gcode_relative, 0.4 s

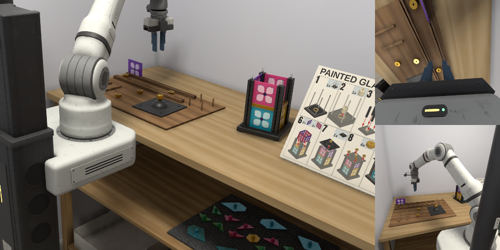R 636 294 173, 2 -1 -100, 96 -26 2, 23. Base. Camera -669 -1005 626, 70 60 -39, 67 -74 6

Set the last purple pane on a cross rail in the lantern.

G91 G1 X8.0 Y103.3 Z-32.3 A0.1 B-0.3 C12.0 S23.1
